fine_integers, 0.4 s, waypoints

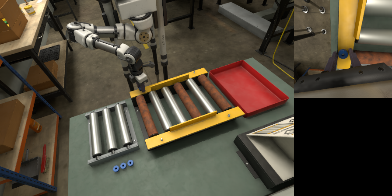R 496 -112 114, -1 1 -100, 95 30 -1, 35. Base. Camera 1137 -170 768, -65 8 -76, 28 95 -15
49600,-11231,11447,-18494,-25266,13,3489,0,0,0

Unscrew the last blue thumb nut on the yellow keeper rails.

49643,-11251,11470,-25987,-17466,-41,2189,-3,0,0
